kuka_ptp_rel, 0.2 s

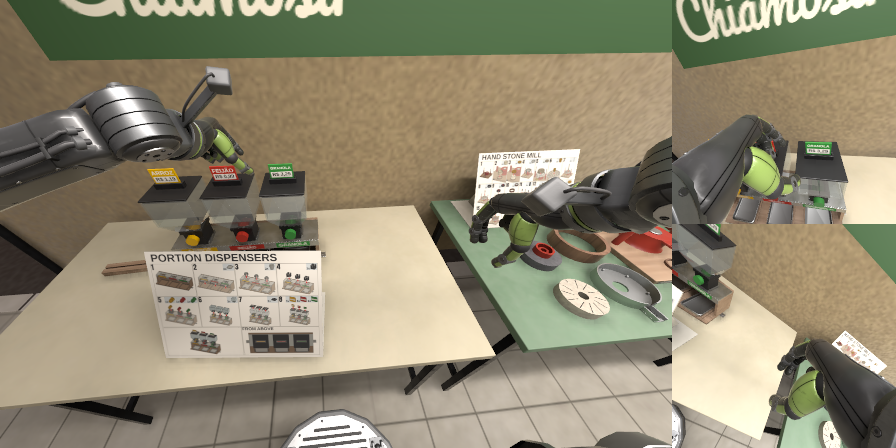R joints 119 87 -86 141 88 -87 55, 333 -291 384, -1 3 -100, 100 0 -1, 38, tips 15 20 125, 23 73 126, 7 73 125, -10 40 66, -22 39 60. L joints 107 50 -86 115 55 -74 102, 556 150 454, 40 -37 -84, -88 -42 -24, 31, tips 15 -15 124, 15 -78 125, 6 -43 74, -10 -40 66, -22 -39 59. Torso joints 462. Base. Head -5 43. Camera 104 -8 676, 73 -6 -68, -9 -100 0

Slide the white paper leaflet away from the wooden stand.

R: PTP_REL {A1 -3.35, A2 -4.20, A3 -2.77, A4 -1.59, A5 -1.27, A6 4.35, A7 6.53}
R: GRIP(27.1)
R: SET_thumb({thumb_x -0.4, thumb_y 2.7, thumb_z 0.9})
R: SET_index({index_x 0.0, index_y -5.5, index_z 0.0})
R: SET_middle({middle_x 0.0, middle_y -4.6, middle_z -0.5})
R: SET_little({little_x 0.8, little_y 0.0, little_z -1.0})
L: PTP_REL {A1 -1.94, A2 5.88, A3 -0.53, A4 5.30, A5 -5.52, A6 -0.59, A7 8.12}
L: GRIP(25.1)
L: SET_thumb({thumb_x 0.5, thumb_y -4.0, thumb_z -0.1})
L: SET_index({index_x 0.5, index_y 3.9, index_z -0.1})
SET_torso({t1 -1.1})
